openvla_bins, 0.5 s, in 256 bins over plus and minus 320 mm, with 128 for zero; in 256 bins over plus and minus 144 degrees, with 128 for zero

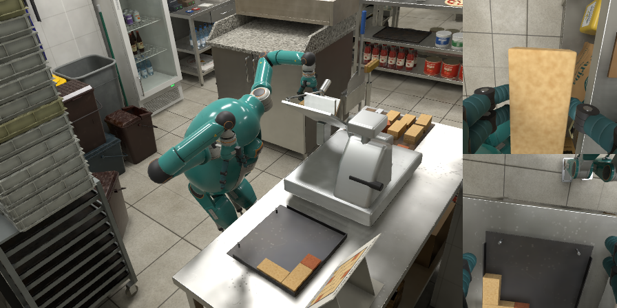R 7 77 1551, 12 82 56, 52 -53 67, 126, tips 0 -75 146, 12 74 147, -12 74 147. L 413 -282 2150, 12 83 55, 74 30 -60, 49, tips 0 33 145, 12 -33 147, -12 -33 146. Base. Camera 1190, -12 -82 -56

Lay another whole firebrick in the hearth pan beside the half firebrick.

128 128 128 128 128 128 255 128 128 128 128 128 128 128 128 128 128 128 128 128 128 128 69 128 128 128 128 128 128 128 128 128 122 93 128
